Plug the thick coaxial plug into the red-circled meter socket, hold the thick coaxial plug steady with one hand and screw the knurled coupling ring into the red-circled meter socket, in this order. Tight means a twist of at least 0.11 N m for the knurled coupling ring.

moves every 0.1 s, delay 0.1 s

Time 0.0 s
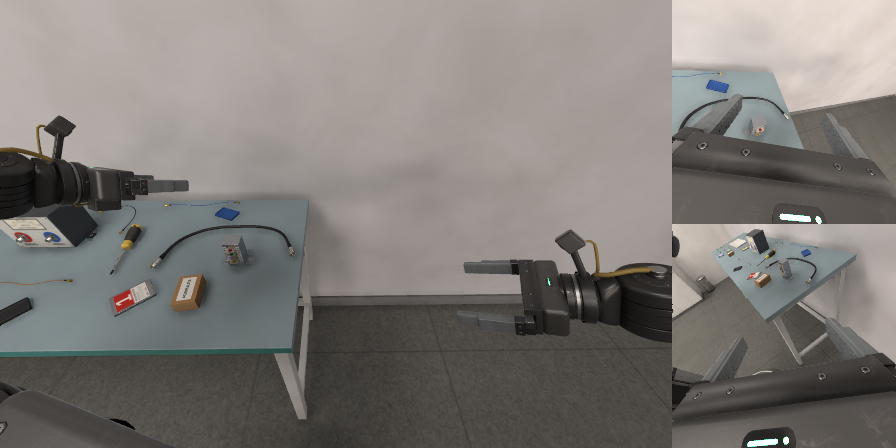C541 R554594315418543537545509589110e644595247 L415570362548547575588482455110e347570272 E515541

hold
B500500502
B500500506
B500500513
B500500520
B500500527
L499500499 B500500533
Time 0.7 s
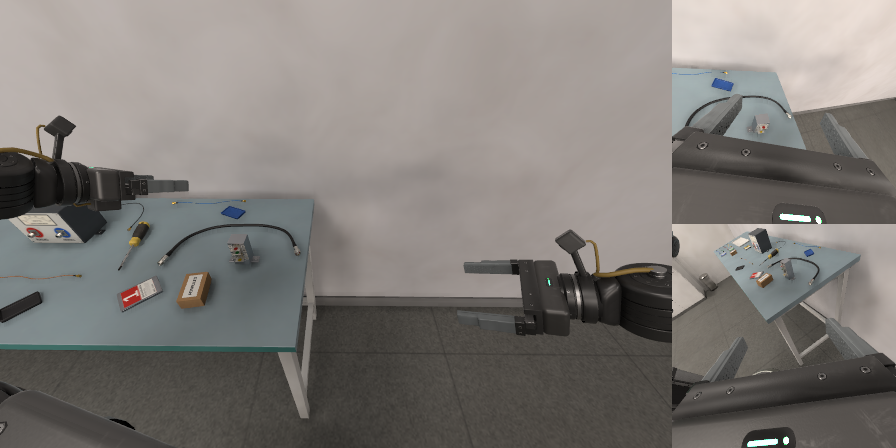C541 R554594315418543537545509589110e643595247 L415570362548547575588482455110e347570272 E515541

R499500500 L499500499 B500500539
B500500545
L499500500 B500500551
B500500556
B500500560
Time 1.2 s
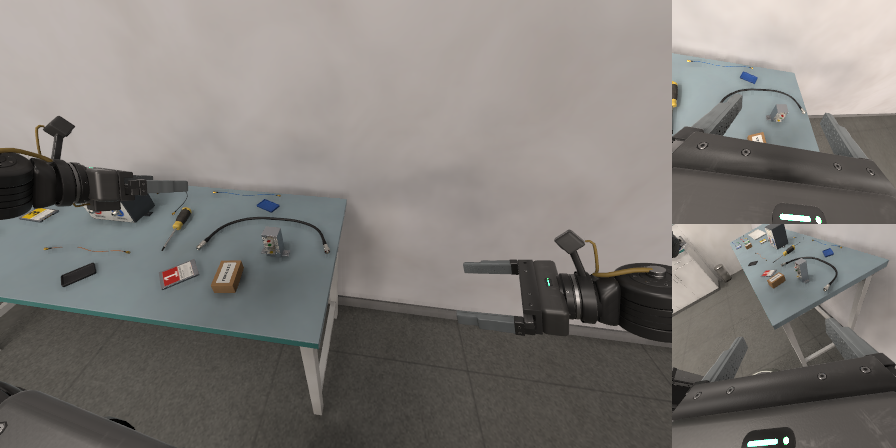C541 R554594315418543537545509589110e643595247 L415570361548547575588483455110e347570272 E515541

R499500500 B500500566
L499499499 B500500571
B500500575
B500500577
R500499500 B500500581
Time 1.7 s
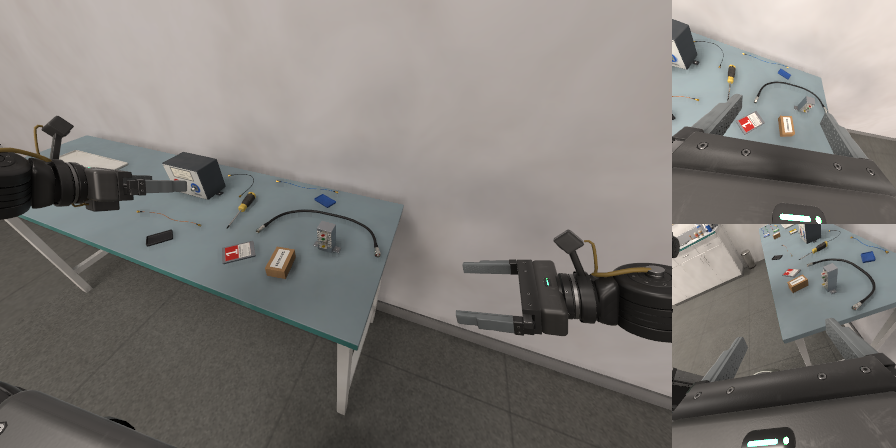C541 R554595315418543537545509589110e643595248 L415570361548547575588482455110e347570272 E515541

B500500584
B500500586
B500500589
B500500591
B500500591
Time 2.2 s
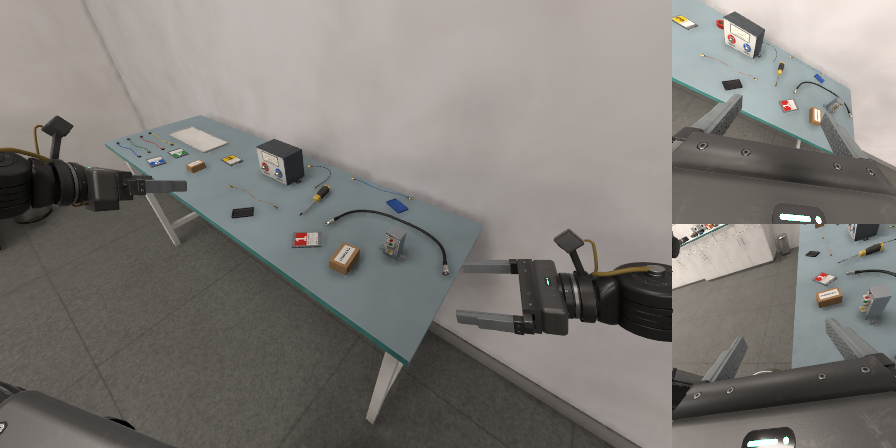C541 R554594315418543537545509589110e643595248 L415570361548547574588482455110e347570272 E515541

B500500590
R500500500 L500500499 B500500591
B500500591
B500500589
B500500588
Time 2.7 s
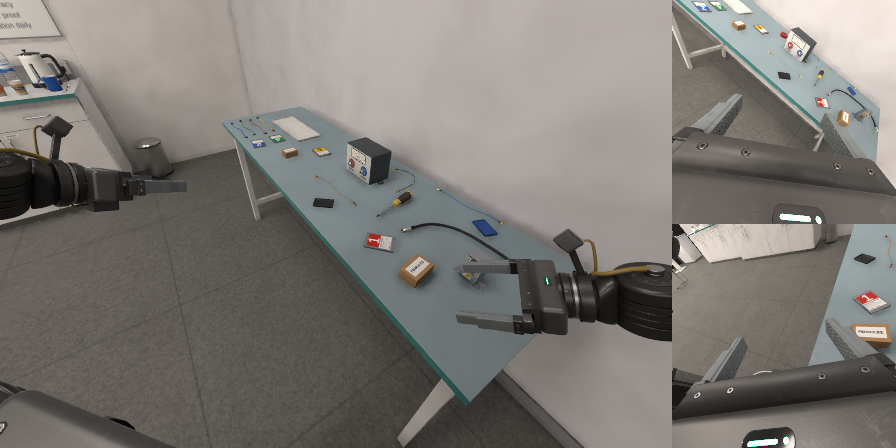C541 R554594315418543537545509589110e642595252 L414570361548547574588482455110e346571267 E515541

B500500585
B500500582
B500500579
B500500575
L501500500 B500500571
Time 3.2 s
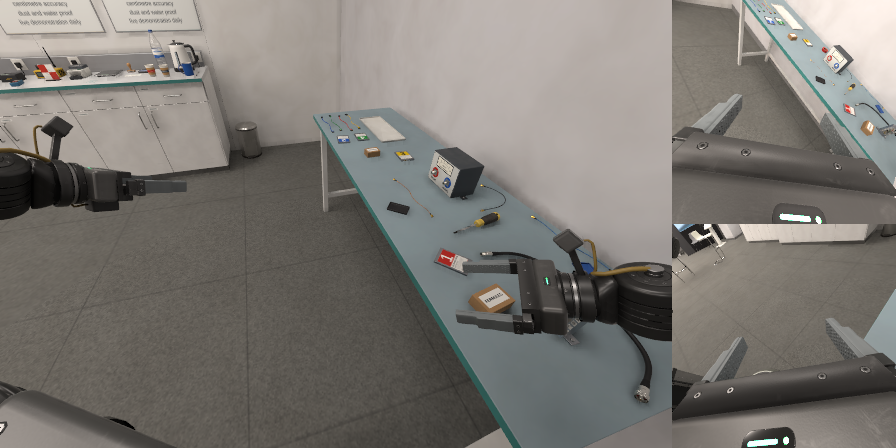C541 R554594315418543537545509589110e643595248 L414570361548547574588482455110e347571272 E515541

R501500499 B500500568
B500500563
B500500558
B500500552
B500500545
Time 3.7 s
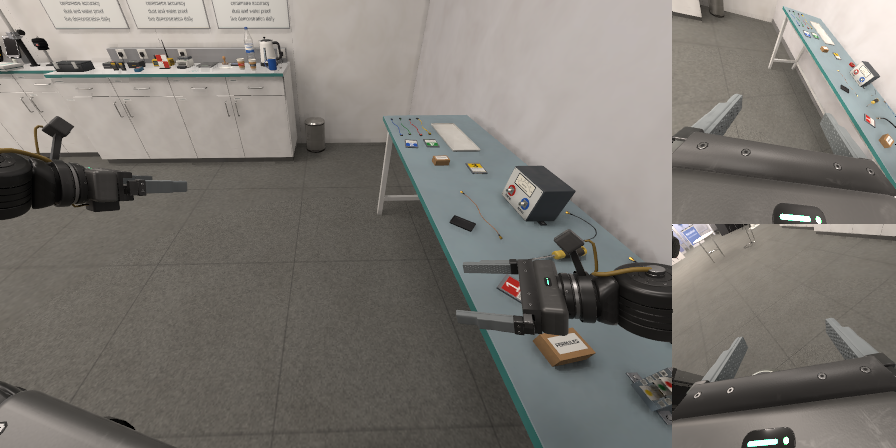C541 R554594315418543537545509589110e644595248 L415570361548547575588482455110e347571272 E515541

L501499501 B500500540
B500500534
B500500528
R501500499 L501500500 B500500521
B500500515
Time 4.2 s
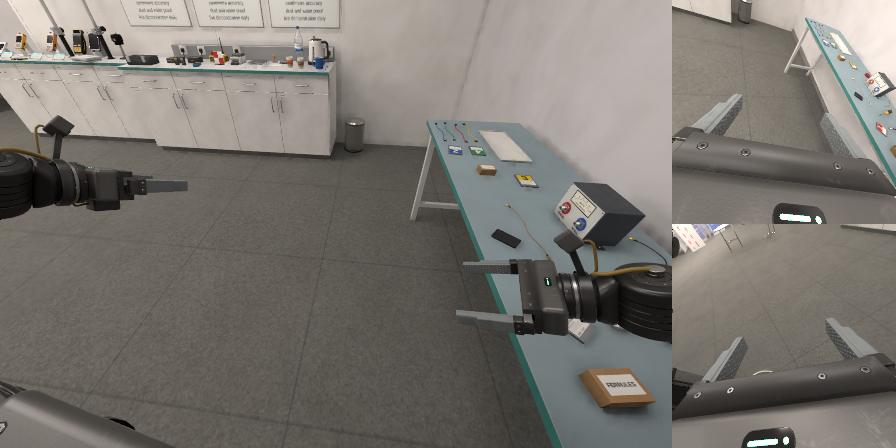C541 R554594315418543537545509589110e644595248 L415570361548547575588482455110e347570272 E515541

L502500500 B500500508
R501500500 B501500503
B506500500
B513500499
B520500499
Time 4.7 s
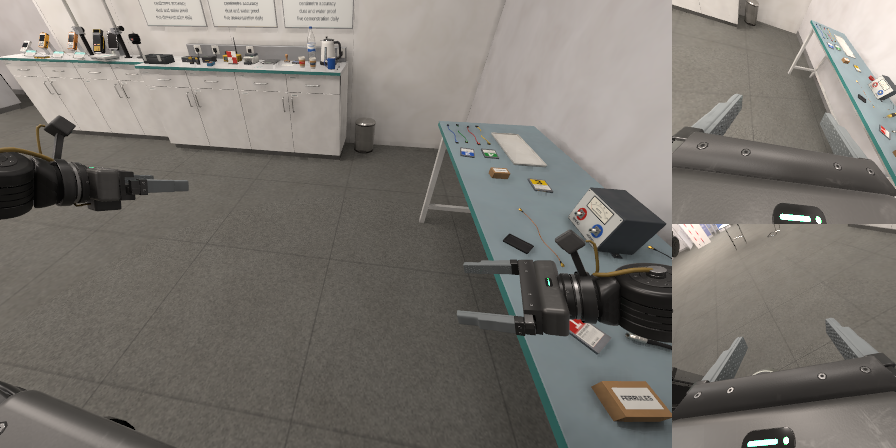C541 R554594315418543537545509589110e644595248 L415570362548546575588482455110e347570273 E515541

B526500499
B533500500
B539500500
B546500500
B551500500
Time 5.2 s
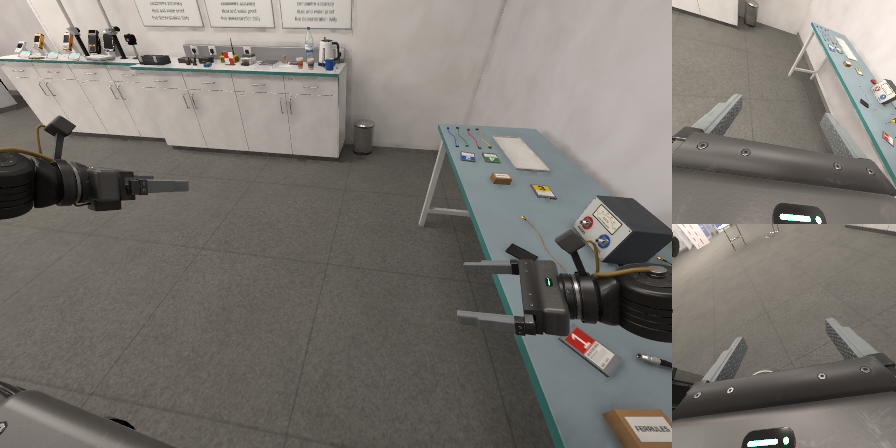C541 R554594315418543537545509589110e644595248 L415570362548546575588482455110e347570273 E515541

B556500500
B561500500
B565500500
B568500500
B572500500
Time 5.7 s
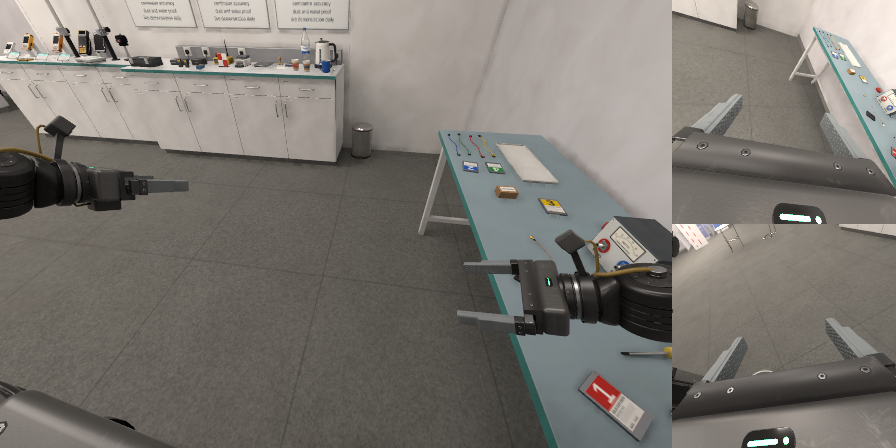C541 R554594315418543537545509589110e644595248 L415570362548547575588482455110e347570273 E515541

B574500500
B576500500
B577500500
B578500500
B578500500
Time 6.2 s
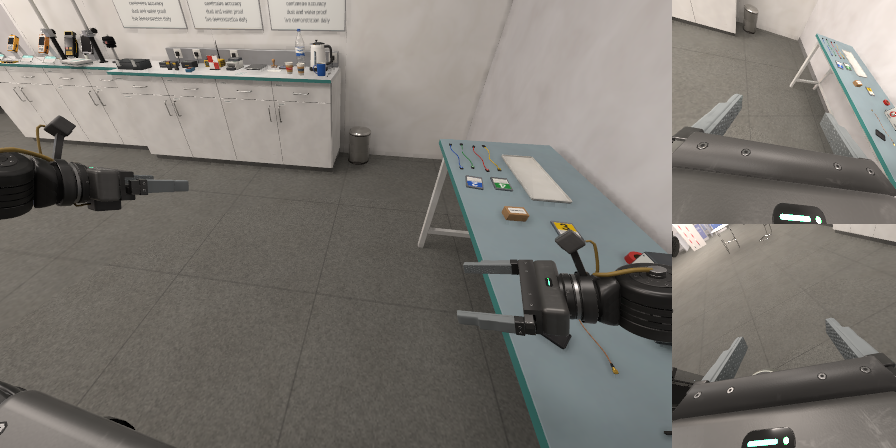C541 R554594315418543537545509589110e644595247 L415570362548547575588482455110e347570272 E515541

B577500500
B576500500
B574500500
B571500500
B569500500
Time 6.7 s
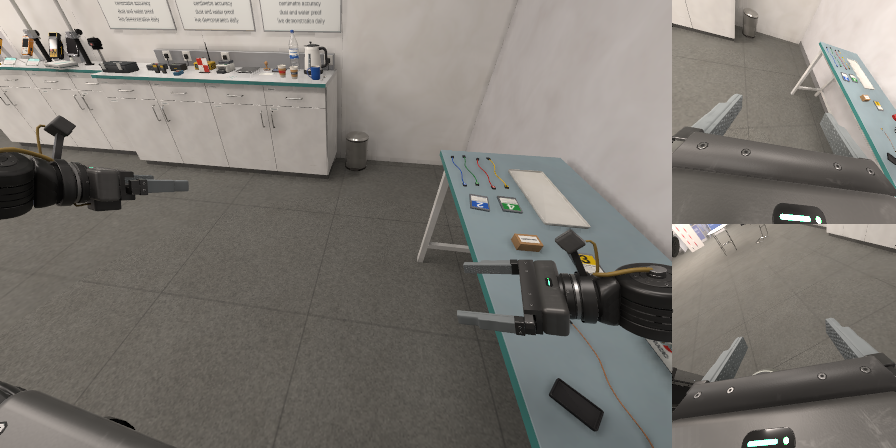C541 R554595315418543537545510589110e644595247 L415570361548547574588482455110e347570272 E515541

B564500500
B560500500
B555500500
B551500500
B544500500
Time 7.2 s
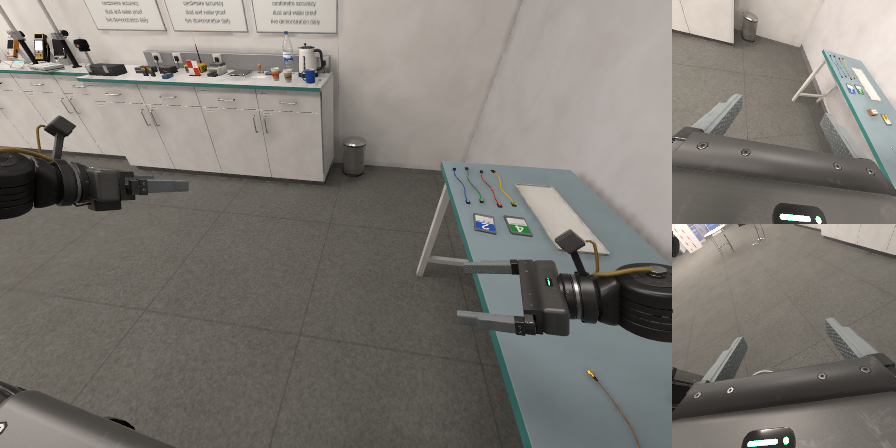C541 R554594315418543537545509589110e644595247 L415570361548547575588482455110e347570272 E515541

B539500500
B532500500
B525500500
B519500500
B512500500
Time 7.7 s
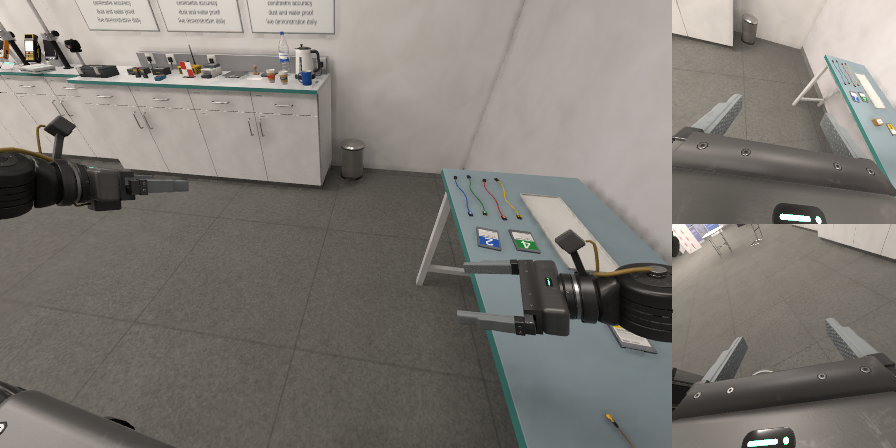C541 R554595315418543537545510589110e643595247 L415570361548547574588482455110e347570272 E515541

hold
B501500496
B500500488
B500500478
L502500502 B500500469
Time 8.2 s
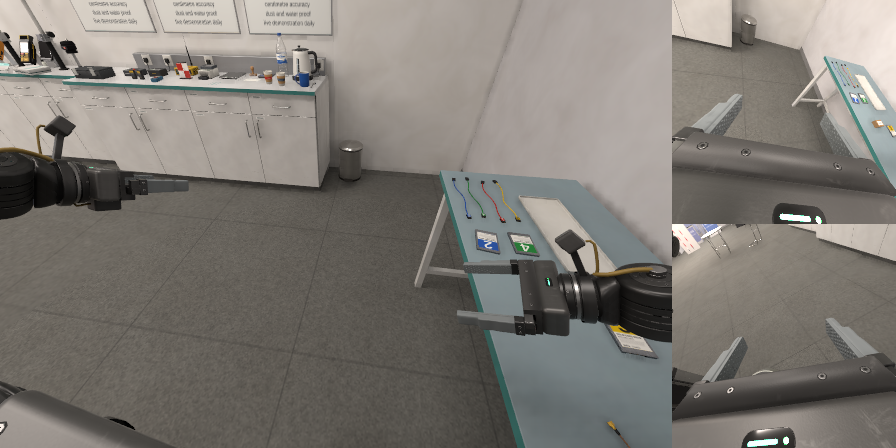C541 R554594315418543537545509589110e644595248 L415570362548546575588482455110e348570273 E515541

R502500500 B500500461
B500500452
L501500499 B500500445
R501500499 B500500438
B500500433
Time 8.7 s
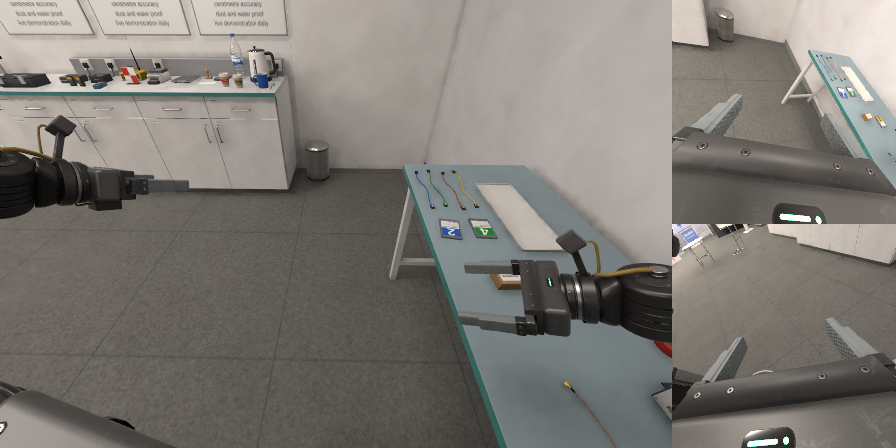C541 R554594315418543537545509589110e644595244 L415570362548547575588482455110e349570276 E515541

L501500501 B500500427
B500500421
L501499500 B500500418
B500500415
B500500414
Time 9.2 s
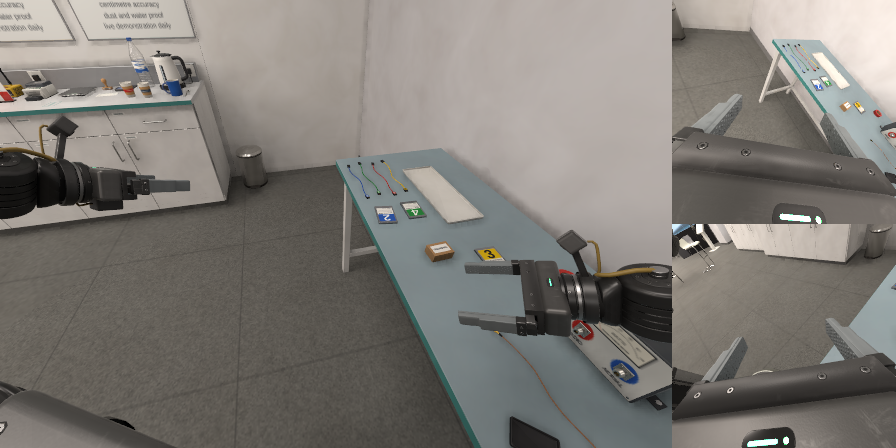C541 R554594315418543537545509589110e644595247 L416570362548547574588482455110e347569272 E515541

B500500413
B500500412
B500500413
B500500415
B500500418
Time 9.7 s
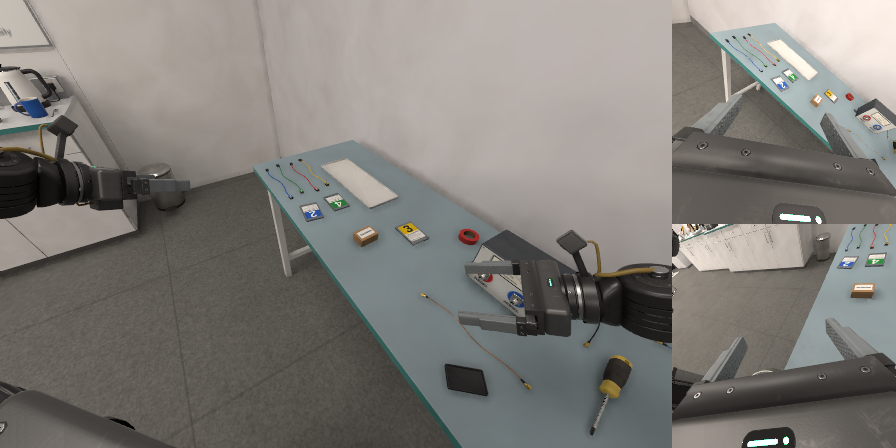C541 R554594315418543537545509589110e644595247 L416570362548547574588482455110e347569273 E515541

B500500422
B500500428
B500500433
B500500439
L499500499 B500500446
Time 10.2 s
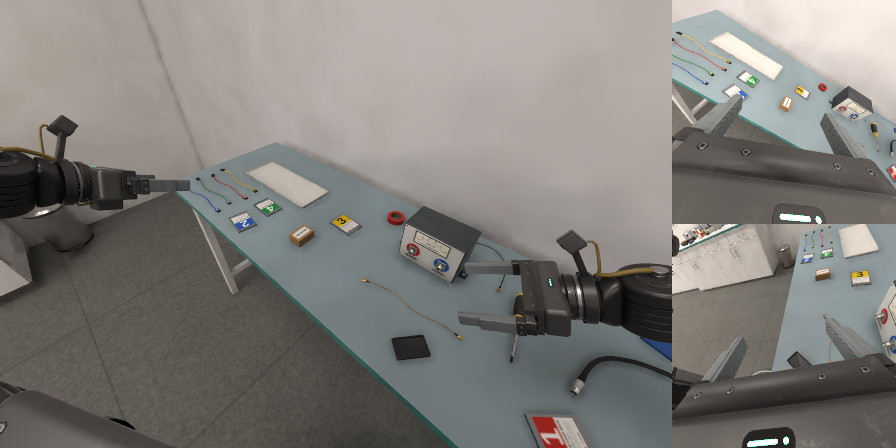C541 R554594315418543537545509589110e644595243 L416570362548547574588482455110e349569276 E515541

B500500453
B500500461
R499500500 B500500470
L499500499 B500500479
B500500488
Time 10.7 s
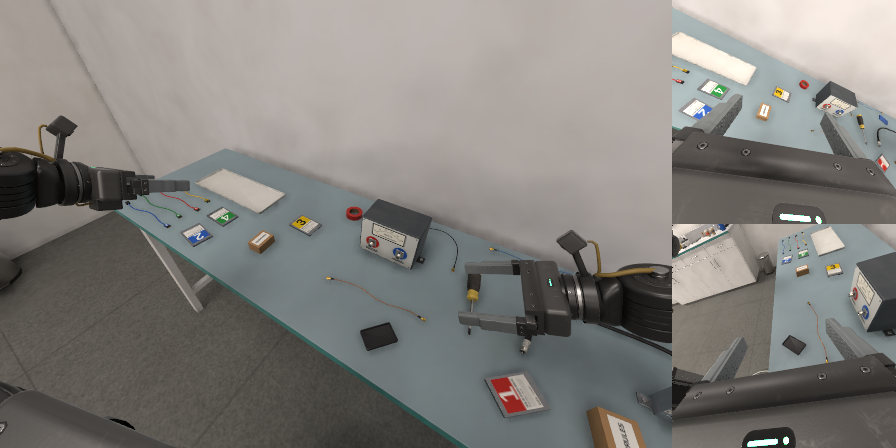C541 R554594315418543537545509589110e644595246 L416570362548547575588482455110e348570274 E515541

R499499500 L498500499
hold
R499500500
hold
hold
